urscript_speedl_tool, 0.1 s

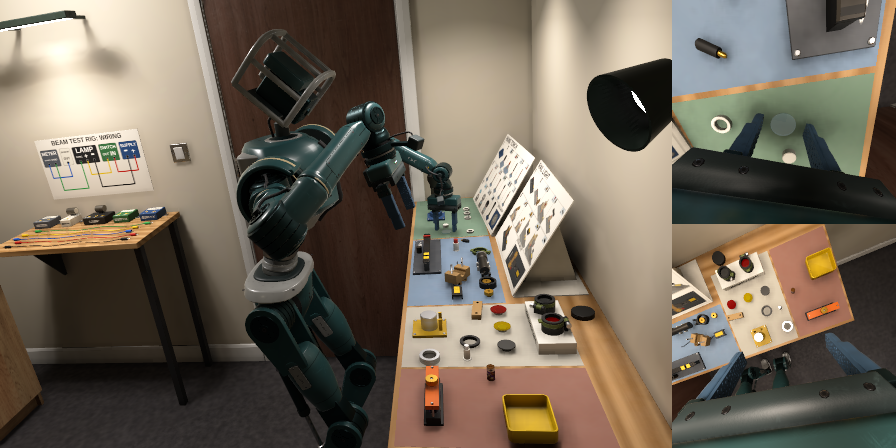R 93 360 1022, 27 96 -9, -31 0 -95, 110. L 307 702 1771, -1 100 0, -85 -1 52, 56. Base. Camera 723, -5 34 94, 99 14 0

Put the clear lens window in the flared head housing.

speedl(in_tool([0.000, 0.000, 0.000, 0.00, 0.00, 0.00]), a=5) # right
rq_move(0) # right
speedl(in_tool([-0.008, 0.003, 0.018, 0.00, 0.00, 0.00]), a=5) # left
rq_move(126) # left
set_base([0.000, 0.000, 0.00])
